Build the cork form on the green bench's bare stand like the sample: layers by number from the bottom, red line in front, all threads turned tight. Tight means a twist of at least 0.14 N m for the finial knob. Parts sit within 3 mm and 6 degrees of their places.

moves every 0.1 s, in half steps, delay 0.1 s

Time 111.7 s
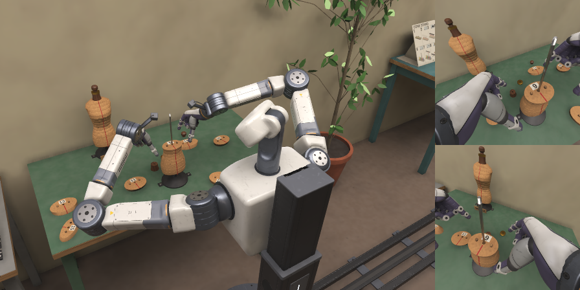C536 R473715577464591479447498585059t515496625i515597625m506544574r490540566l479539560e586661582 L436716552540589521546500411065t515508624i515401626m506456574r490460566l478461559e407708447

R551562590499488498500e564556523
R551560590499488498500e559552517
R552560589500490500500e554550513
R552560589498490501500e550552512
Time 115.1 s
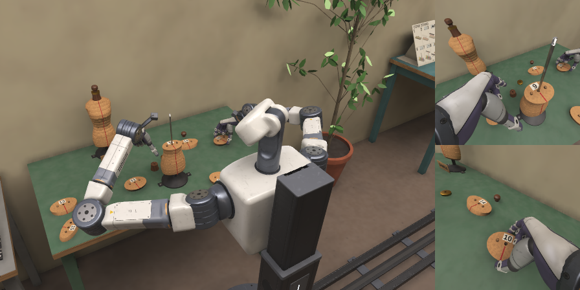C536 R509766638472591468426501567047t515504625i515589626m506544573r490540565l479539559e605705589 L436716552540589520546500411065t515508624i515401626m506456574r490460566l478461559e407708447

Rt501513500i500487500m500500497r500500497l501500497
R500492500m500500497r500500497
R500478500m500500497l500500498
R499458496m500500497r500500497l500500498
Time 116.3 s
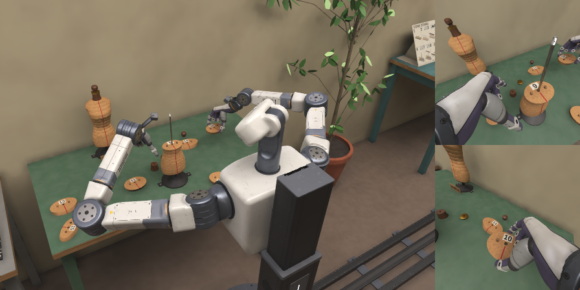C536 R498735622470591470431501572046t515505625i515588626m506544563r490541557l478541552e606683587 L436716552540589520546500411065t515508624i515401626m506456574r490460566l478461559e407708447

R459412438499506498500r500502499l500501499
R458410437500506500500
R456412438500506500500e472442487
R457412439500506500500e468440485
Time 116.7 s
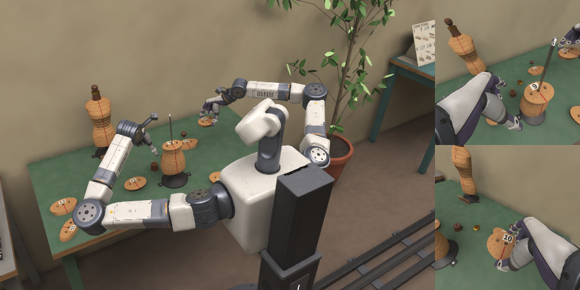C536 R489717609469591472434501575046t515505625i515588626m506545562r490543556l478542551e601672586 L436716552540589520546500411065t515508624i515401626m506456574r490460566l478461559e407708447

R457412439499506498500e465440482
R459412438499506498500e464442480
R458412437500506500500e460444478
R457412439500506500500e460446475
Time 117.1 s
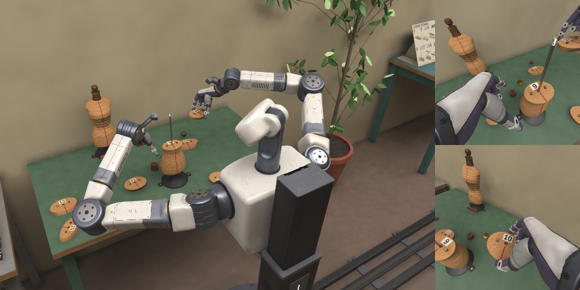C536 R481699597468591473438502578046t515505625i515588626m506545562r490543556l478542550e594661582 L436716552540589520546500411065t515508624i515401626m506456574r490460566l478461559e407708447

R457412439500506500500e456444471
R457412439500506500500
R456414435500508500500
R453428430498508501500
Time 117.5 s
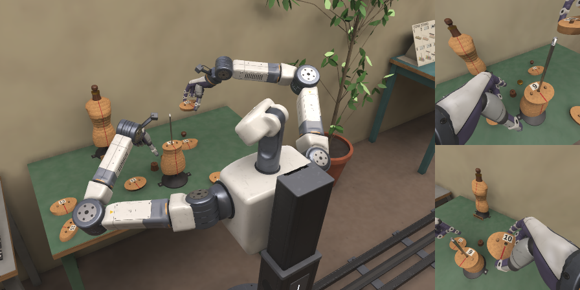C536 R472682585467591474441501581046t515505625i515588626m506545562r490543556l478542550e584650575 L436716552540589520546500411065t515508624i515401626m506456574r490460566l478461559e407708447

R448446424498508501500e444454458
R446478423500508500500e444460458
R448506424500508500500e446470461
R460526443500506500500
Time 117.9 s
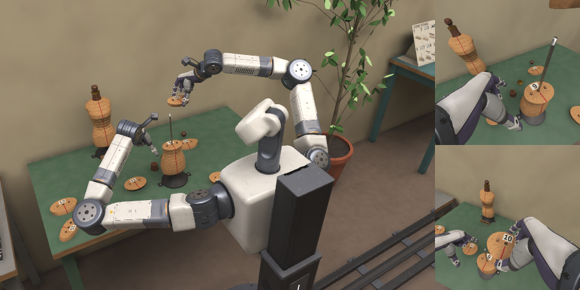C536 R462673570465591476446502584046t515505625i515588626m506545562r490543556l478542550e573642567 L436716552540589520546500411065t515508624i515401626m506456574r490460566l478461559e407708447

R473526463500504500500
R489516483
hold
hold
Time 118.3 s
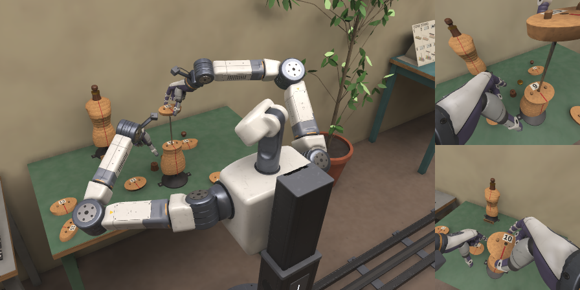C536 R457677563465591477448502586046t515505625i515588626m506545562r490543556l478542550e569641565 L436716552540589520546500411065t515508624i515401626m506456574r490460566l478461559e407708447

R500500500
hold
R498502501
R498506501
R497508500
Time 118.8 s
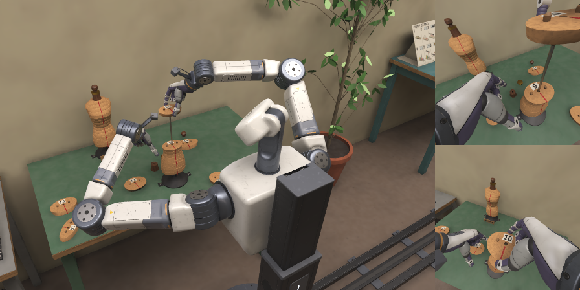C536 R456678563465591477448502586046t515505625i515588626m506545562r490543556l478542550e569641566 L436716552540589520546500411065t515508624i515401626m506456574r490460566l478461559e407708447

R499510498
R500510500
R500510500
R500510500
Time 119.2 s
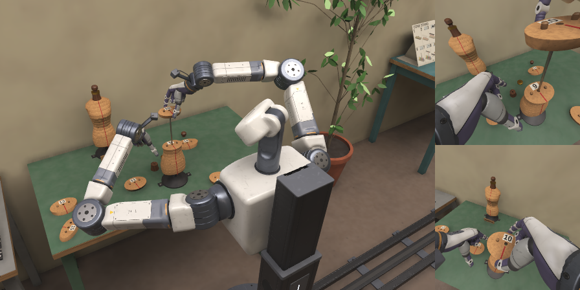C536 R456680563465591477448502586046t515505625i515588626m506545562r490543556l478542550e569642566 L436716552540589520546500411065t515508624i515401626m506456574r490460566l478461559e407708447

R500510500
R500508500
hold
hold
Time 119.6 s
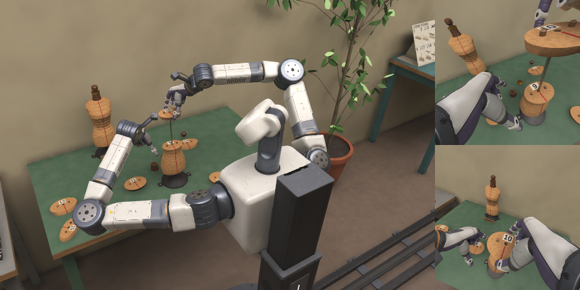C536 R456681562465591477448502586046t515505625i515588626m506545562r490543556l478542550e569642566 L436716552540589520546500411065t515508624i515401626m506456574r490460566l478461559e407708447

hold
R500522500
R500548500
R501578502t499513500i501487500e496512511
R500594503
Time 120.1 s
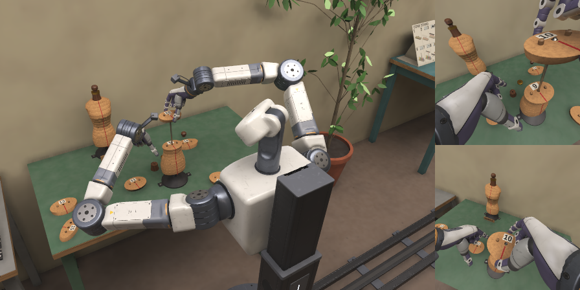C536 R456690563465591477448502586046t515505625i515588626m506545562r490543556l478542550e569644568 L436716552540589520546500411065t515508624i515401626m506456574r490460566l478461559e407708447

R500602500
R500600500
R500586500e486520511
R500568500500502500500
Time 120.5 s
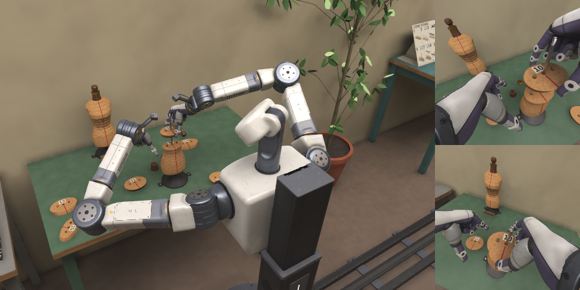C536 R456707563465591477448502586046t514505625i515588626m506545562r490543556l478542550e566649571 L436716552540589520546500411065t515508624i515401626m506456574r490460566l478461559e407708447

R502544499t502513500
R502528499
R500518500
R500516500
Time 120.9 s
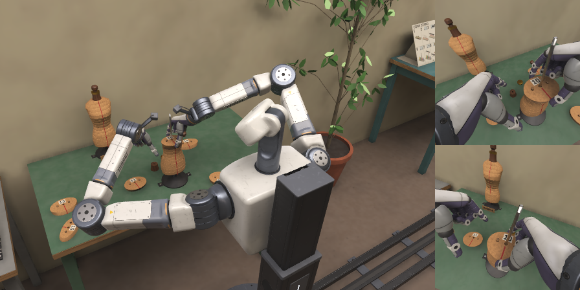C536 R456716563465591477449502586046t515505625i515588626m506545562r490543556l478542550e564651572 L436716552540589520546500411065t515508624i515401626m506456574r490460566l478461559e407708447

hold
hold
R500500500
hold
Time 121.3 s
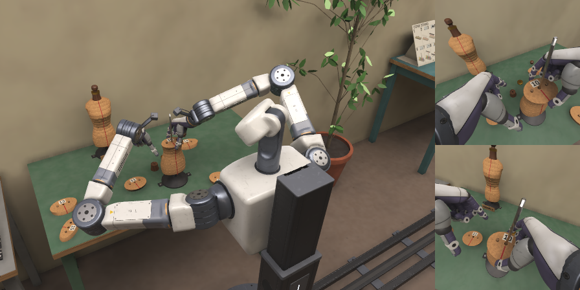C536 R456717563465591477449502586048t515504625i515589626m506545562r490543556l478542550e564651572 L436716552540589520546500411065t515508624i515401626m506456574r490460566l478461559e407708447

hold
Rt500506500i500494500
Rt499500500i500500501
Rt500498500i500502500
Rt500496500i500504500
Rt500489499i500510499m500499503r500499502l500499501
Ri500510499m500499507r500497503l501498505
Ri500508499m500498507r500498506l500498504
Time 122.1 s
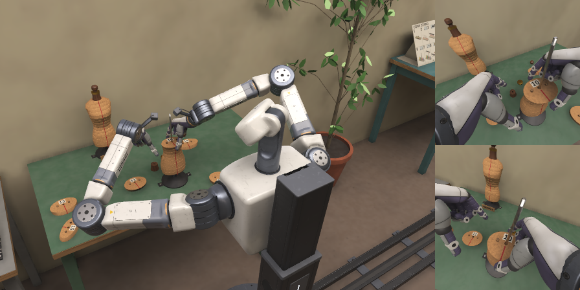C536 R456718563465591477449502586061t515495624i515598626m506544565r490542558l478541552e564651572 L436716552540589520546500411065t515508624i515401626m506456574r490460566l478461559e407708447

Rt500497500m500499507r500499504l501498506
Rm500500505
Rm500501504r500500502l501500504
Rr500500502l500500502
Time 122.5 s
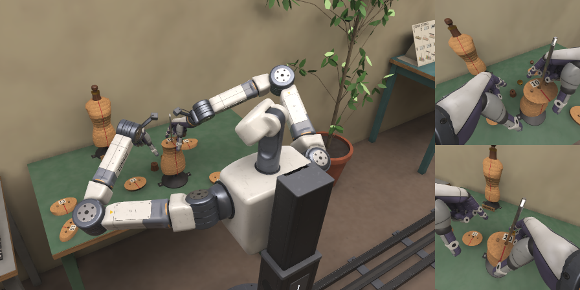C536 R456718563465591477449502586065t515492624i515602625m506543573r490541562l479539558e564651572 L436716552540589520546500411065t515508624i515401626m506456574r490460566l478461559e407708447

Rr500500502l500500502
R501494502r500500502
R505486503r500500502
R515472509r500500502
R528458516e538484500
